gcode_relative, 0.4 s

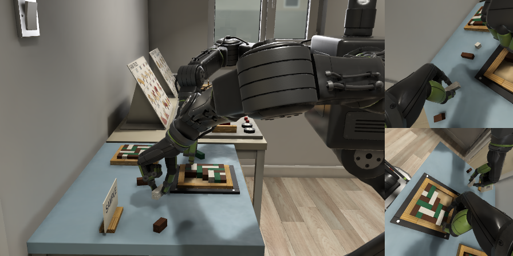R 417 -28 63, -1 -26 -96, 4 96 -26, 20, tips 15 22 124, 15 71 125, 6 44 74, -10 40 66, -21 39 59. L 475 162 49, -1 0 -100, -96 27 1, 3, tips 15 -34 124, 16 -60 125, 7 -45 63, -10 -42 56, -22 -42 51. Base. Camera 318 912 419, 10 -95 -28, -99 -11 1

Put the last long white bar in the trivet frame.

T1 G91 G1 X-1.6 Y-84.6 Z2.4 A8.6 B-0.7 C-28.4 S20.2
T2 G91 G1 X-19.0 Y-36.9 Z9.8 A0.0 B-0.6 C31.6 S0.0
